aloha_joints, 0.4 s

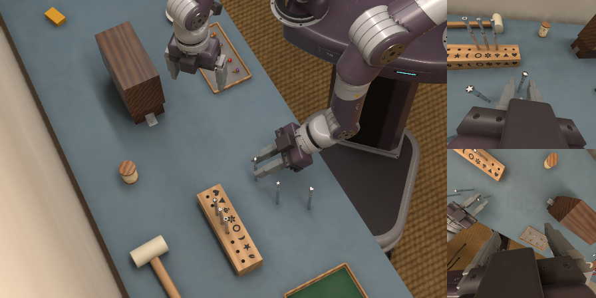R joints 33 -8 34 112 0 41 -33, 298 -346 274, 0 0 -100, 0 -100 0, 94. L joints -46 40 54 83 -15 -52 1, 366 -193 72, 40 -71 -58, -87 -50 0, 28. Torso joints 772. Camera 1078 35 1546, -44 -19 -88, -31 95 -5
[-0.802, 0.706, 0.936, 1.442, -0.261, -0.901, 0.017, 0.29, 0.583, -0.135, 0.597, 1.962, 0.000, 0.719, -0.583, 1.00, 0.772]

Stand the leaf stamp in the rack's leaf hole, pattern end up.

[-0.802, 0.706, 0.935, 1.441, -0.261, -0.899, 0.018, 0.00, 0.583, -0.135, 0.597, 1.962, 0.000, 0.720, -0.583, 1.00, 0.772]
